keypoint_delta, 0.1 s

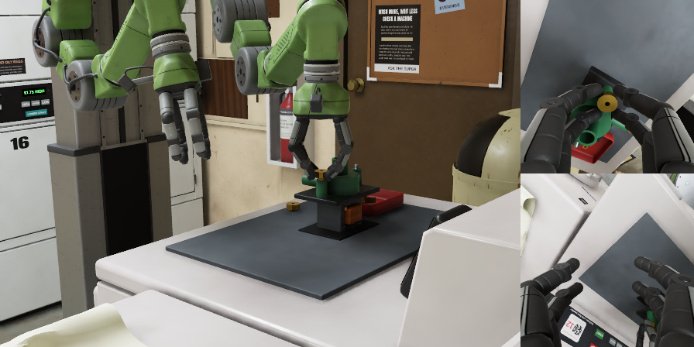R -110 200 1060, 18 95 -25, 1 25 97, 68, tips 18 -42 147, 18 42 147, -18 42 146, -18 -42 147. L 99 255 1158, 0 100 0, -98 0 21, 13, tips 18 14 147, 18 -15 146, -18 -14 146, -18 15 146. Base. Camera 378, 0 22 98, 100 2 0

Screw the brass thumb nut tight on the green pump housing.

R500500500500499496500501505t500499500m500501500r500499500 L500500500504500499495500501t500497500i500502500m500503500r500497500 B500500500
